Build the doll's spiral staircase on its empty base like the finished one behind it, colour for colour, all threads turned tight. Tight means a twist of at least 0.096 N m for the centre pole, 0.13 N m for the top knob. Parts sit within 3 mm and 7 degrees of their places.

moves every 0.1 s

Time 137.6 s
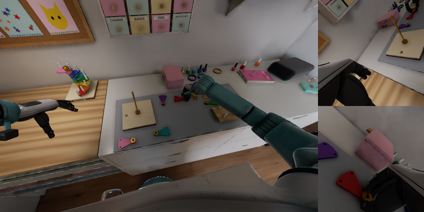C551 R543626364500600500492500600015t515532624i524563625m506560625e596582288 L407590300500600500478500402096t515512623i521394624m504394625e365540213 E488552

hold
R499496500
R499490499
R496477498500499500500
R493464497500498500500e503487510
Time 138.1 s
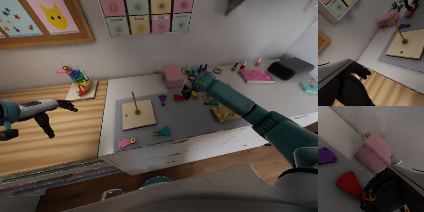C551 R542620363500600500491500600015t515532624i524563625m506560625e597581288 L407590300500600500478500402096t515512623i521394624m504394625e365540213 E488552

R487454496500495500500
R482450494500493500500
R476450491499492500500
R472452489499491500500
R467455488500489500500i499493498m500497499
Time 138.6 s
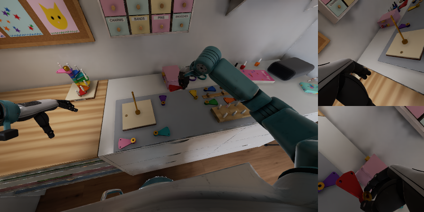C551 R530594359501600500477500597015t515532624i524563625m506560625e593573297 L407590300500600500478500402096t515512623i521394624m504394625e365540213 E488552

R463459486500489500500
R459463485500489500500
R456467484500488500500
R454472483500488500500
R453476481499489500500
